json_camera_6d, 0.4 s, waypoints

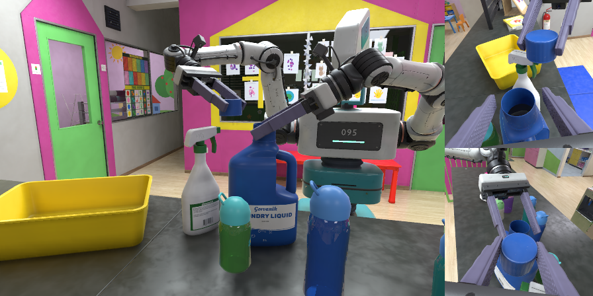R 24 -107 680, 64 60 -49, -69 15 -71, 57. L 85 -40 627, -83 47 29, 21 -20 96, 80. Camera 358, -1 -98 -21
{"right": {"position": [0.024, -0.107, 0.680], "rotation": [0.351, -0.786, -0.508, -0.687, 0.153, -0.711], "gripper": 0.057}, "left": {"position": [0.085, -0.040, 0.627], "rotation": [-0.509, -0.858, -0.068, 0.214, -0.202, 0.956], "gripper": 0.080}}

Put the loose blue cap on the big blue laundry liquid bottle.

{"right": {"position": [0.024, -0.107, 0.679], "rotation": [0.351, -0.786, -0.509, -0.686, 0.153, -0.711], "gripper": 0.047}, "left": {"position": [0.126, -0.051, 0.616], "rotation": [-0.513, -0.855, -0.068, 0.214, -0.205, 0.955], "gripper": 0.077}}
